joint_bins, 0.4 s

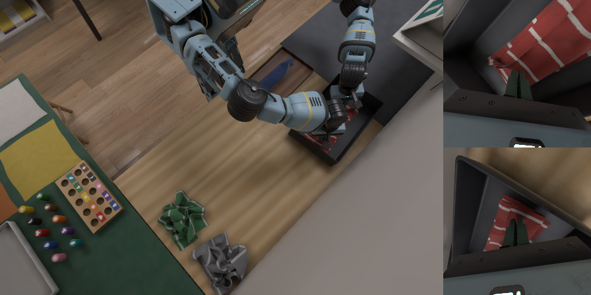R joints 113 11 -110 65 -87 62 -80, 621 -53 39, 15 9 -98, -69 -70 -17, 3. L joints 97 22 -85 83 59 -86 16, 587 119 41, 23 12 -97, -69 -68 -25, 4. Torso joints 425. Base. Camera 607 -602 1004, -23 23 -94, 70 71 0

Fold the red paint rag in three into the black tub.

128 132 128 132 130 124 182 15 133 122 121 117 137 127 70 16 128 128 128 128
